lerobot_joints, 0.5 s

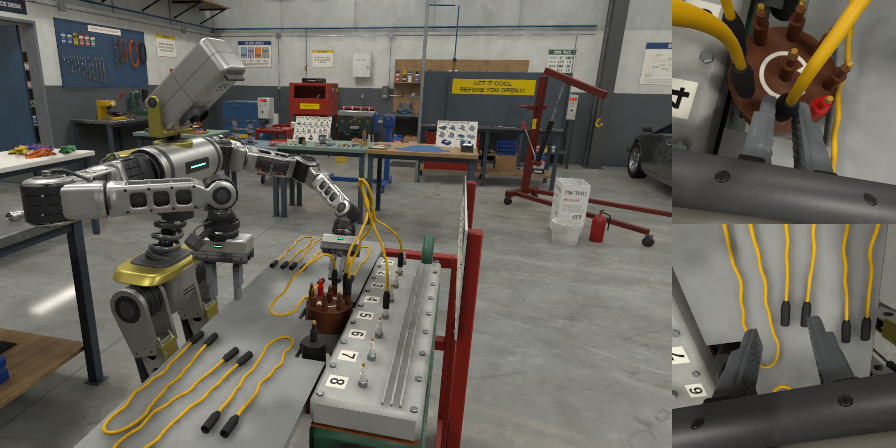R joints 106 77 -104 113 -86 90 -61, 377 -360 197, 0 0 -100, -99 -11 0, 41. L joints 75 38 -97 83 120 -45 -64, 491 62 79, 2 -68 -73, -100 -2 -1, 16. Torso joints 470. Base. Camera 829 -1160 610, -26 92 -28, 96 27 2
{"right_j1.pos": 105.7, "right_j2.pos": 77.4, "right_j3.pos": -103.6, "right_j4.pos": 112.7, "right_j5.pos": -86.2, "right_j6.pos": 90.4, "right_j7.pos": -61.4, "right_grip.pos": 37, "left_j1.pos": 75.2, "left_j2.pos": 38.3, "left_j3.pos": -96.8, "left_j4.pos": 83.1, "left_j5.pos": 119.6, "left_j6.pos": -45.0, "left_j7.pos": -63.5, "left_grip.pos": 14, "t1.pos": 469.5, "forward.pos": 0.0, "left.pos": 0.0, "turn_left.pos": 0.0}

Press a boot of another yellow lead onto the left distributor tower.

{"right_j1.pos": 105.9, "right_j2.pos": 77.2, "right_j3.pos": -103.5, "right_j4.pos": 112.5, "right_j5.pos": -86.1, "right_j6.pos": 90.6, "right_j7.pos": -61.4, "right_grip.pos": 37, "left_j1.pos": 77.0, "left_j2.pos": 37.9, "left_j3.pos": -99.5, "left_j4.pos": 83.5, "left_j5.pos": 119.7, "left_j6.pos": -44.4, "left_j7.pos": -62.3, "left_grip.pos": 0, "t1.pos": 468.2, "forward.pos": 0.0, "left.pos": 0.0, "turn_left.pos": 0.0}
